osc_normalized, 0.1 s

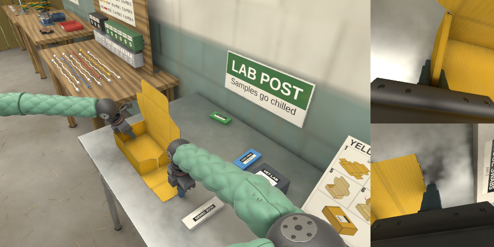R 708 -106 13, 0 0 -100, -25 -97 0, 0. L 816 297 23, 43 -10 -90, -25 -97 -1, 9. Base. Camera 244 -524 787, 62 53 -59, 64 -77 -1

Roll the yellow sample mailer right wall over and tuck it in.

[0.000, 0.016, -0.002, 0.000, 0.000, 0.000, 1.00, 0.000, 0.000, 0.000, 0.000, 0.000, 0.000, 0.88, 0.001, 0.000, -0.001]
